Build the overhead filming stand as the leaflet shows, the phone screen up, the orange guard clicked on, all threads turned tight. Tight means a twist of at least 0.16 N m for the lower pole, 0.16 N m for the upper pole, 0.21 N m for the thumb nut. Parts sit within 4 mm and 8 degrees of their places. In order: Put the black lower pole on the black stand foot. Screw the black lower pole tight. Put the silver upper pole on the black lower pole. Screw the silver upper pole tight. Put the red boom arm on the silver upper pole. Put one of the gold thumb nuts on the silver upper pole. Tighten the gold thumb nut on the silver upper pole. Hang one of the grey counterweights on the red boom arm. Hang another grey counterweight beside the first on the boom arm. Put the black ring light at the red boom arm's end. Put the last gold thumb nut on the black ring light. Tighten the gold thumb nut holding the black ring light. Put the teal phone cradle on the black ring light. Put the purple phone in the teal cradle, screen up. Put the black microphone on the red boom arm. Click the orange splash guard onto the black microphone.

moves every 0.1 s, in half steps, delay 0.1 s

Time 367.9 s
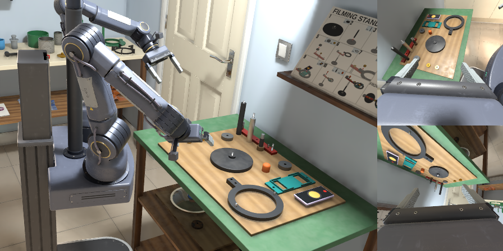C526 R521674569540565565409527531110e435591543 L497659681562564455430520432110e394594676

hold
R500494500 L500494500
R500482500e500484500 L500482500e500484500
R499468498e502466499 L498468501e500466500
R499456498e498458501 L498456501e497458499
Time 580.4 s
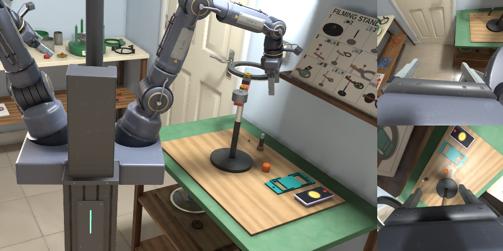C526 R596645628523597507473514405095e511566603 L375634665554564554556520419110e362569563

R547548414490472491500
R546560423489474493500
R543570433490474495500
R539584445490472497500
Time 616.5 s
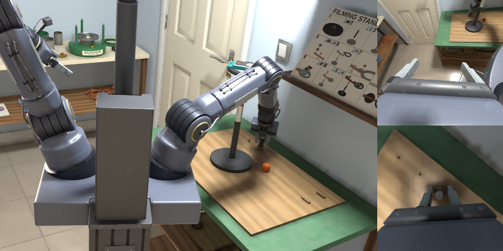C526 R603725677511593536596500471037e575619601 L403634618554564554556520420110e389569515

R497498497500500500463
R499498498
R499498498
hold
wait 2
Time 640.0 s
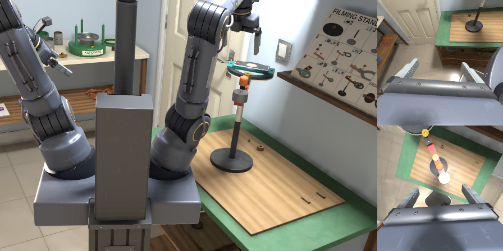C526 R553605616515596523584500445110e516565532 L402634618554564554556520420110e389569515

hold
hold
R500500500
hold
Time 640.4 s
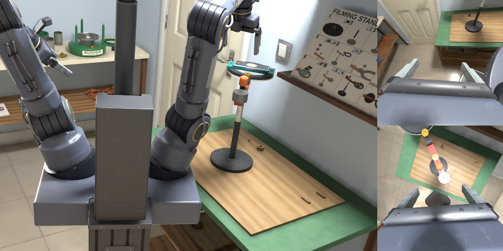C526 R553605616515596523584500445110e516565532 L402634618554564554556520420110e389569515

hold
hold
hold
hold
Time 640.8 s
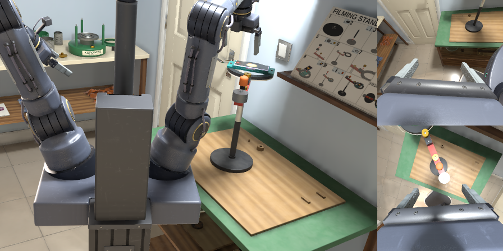C526 R553605616515596523584500445110e516565532 L402634618554564554556520420110e389569515

done
